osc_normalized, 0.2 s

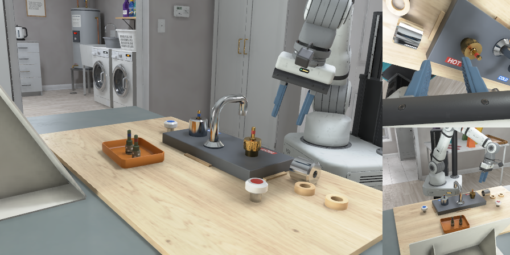R 400 365 953, 12 -26 -96, 83 -50 24, 43. Camera 765 1055 1117, -21 -94 -26, -98 21 3

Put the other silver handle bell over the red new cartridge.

[-0.048, 0.073, -0.025, -0.108, 0.026, 0.178, -0.28]
